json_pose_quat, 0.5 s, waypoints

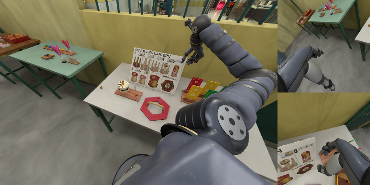R 316 -643 277, 26 16 -95, -41 -88 -26, 36, tips 15 21 124, 24 72 125, 6 72 125, -10 40 66, -21 39 60. L 501 218 332, 0 0 -100, -100 0 0, 96, tips 15 12 123, 21 -106 124, 4 -106 125, -13 -107 122, -28 -104 102. Base. Camera 109 -52 596, 49 -44 -75, -66 -75 0
{"right": {"position": [0.316, -0.643, 0.277], "rotation": [0.109, -0.962, 0.224, -0.110], "gripper": 0.036, "thumb": [0.015, 0.021, 0.124], "index": [0.024, 0.072, 0.125], "middle": [0.006, 0.072, 0.125], "ring": [-0.010, 0.040, 0.066], "little": [-0.021, 0.039, 0.060]}, "left": {"position": [0.501, 0.218, 0.332], "rotation": [0.000, 0.707, -0.707, 0.000], "gripper": 0.096, "thumb": [0.015, 0.012, 0.123], "index": [0.021, -0.106, 0.124], "middle": [0.004, -0.106, 0.125], "ring": [-0.013, -0.107, 0.122], "little": [-0.028, -0.104, 0.102]}, "base": [0.000, 0.000, 0.000]}

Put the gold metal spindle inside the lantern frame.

{"right": {"position": [0.316, -0.644, 0.277], "gripper": 0.037, "index": [0.024, 0.073, 0.125]}, "base": [0.000, 0.000, -0.313]}
